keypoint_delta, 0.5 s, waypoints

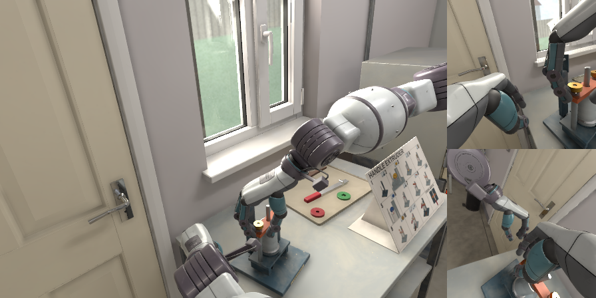R 47 488 564, -3 100 0, -99 -3 17, 24, tips 23 38 153, 34 80 155, 9 84 155. L -79 547 551, 16 88 45, 56 30 -77, 20, tips 22 -38 153, 30 -78 154, 6 -78 155. Base. Camera 663, -4 42 91, 100 9 0

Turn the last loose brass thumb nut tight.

R497500509498499499506501497t499499500i500499499m500495499 L500500500499501500498501500t500500500i500499501m499500500 B500500500
